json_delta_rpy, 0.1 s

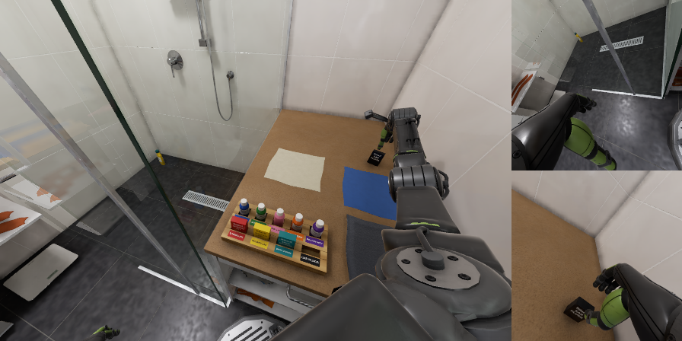R 422 -848 940, 7 -18 -98, 37 -91 20, 45, tips 15 17 124, 21 77 126, 4 77 126, -13 77 122, -28 79 110. L 281 320 660, -17 1 -99, -99 0 17, 96, tips 15 12 123, 21 -106 124, 4 -106 125, -13 -107 122, -28 -104 102. Base. Head -27 42. Camera 95 -40 1364, 66 -34 -67, -45 -89 0

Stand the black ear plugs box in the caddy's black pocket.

{"right": {"position": {"x": 0.3, "y": -0.3, "z": -1.1}, "grip": 0.46}, "left": {"position": {"x": -0.5, "y": -0.1, "z": -1.1}}}
